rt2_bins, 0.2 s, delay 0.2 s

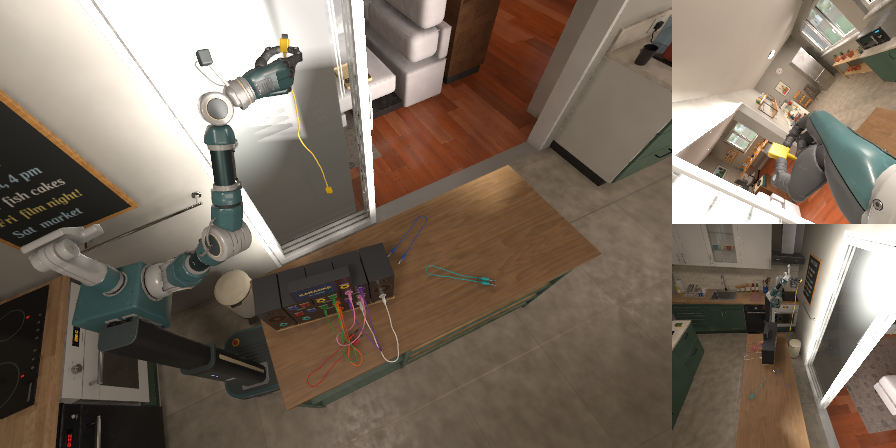R 281 -713 1840, 87 -48 4, -49 -87 0, 7, tips 19 31 107, 18 61 109, 7 45 63, -10 43 56, -22 41 51. Base. Camera -465 -713 2213, 54 0 -84, -23 -96 -14

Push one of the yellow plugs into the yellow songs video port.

0 128 128 128 128 128 128 255 128 128 128 128 128 128 128 128 128 128 128 128 128 128 128 128 128 128
